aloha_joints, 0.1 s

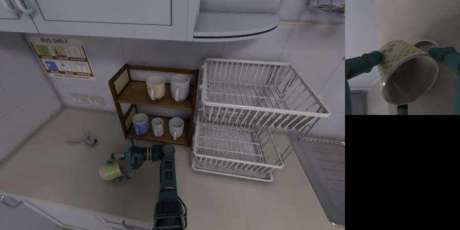R joints -2 27 62 100 -96 87, 503 248 80, -8 87 -49, 11 -48 -87, 82, tips 0 -41 151, 44 26 152, -47 27 153. Torso joints 672. Base. Head -1 41. Camera 114 -2 725, 75 -2 -66, -2 -100 0
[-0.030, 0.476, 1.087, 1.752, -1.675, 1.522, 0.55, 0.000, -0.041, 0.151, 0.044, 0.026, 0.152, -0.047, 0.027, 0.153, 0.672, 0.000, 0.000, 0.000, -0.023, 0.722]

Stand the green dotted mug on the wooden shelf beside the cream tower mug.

[-0.029, 0.474, 1.095, 1.757, -1.675, 1.529, 0.45, 0.000, -0.014, 0.142, 0.005, 0.004, 0.139, -0.006, 0.003, 0.139, 0.672, 0.000, 0.000, 0.000, -0.022, 0.722]
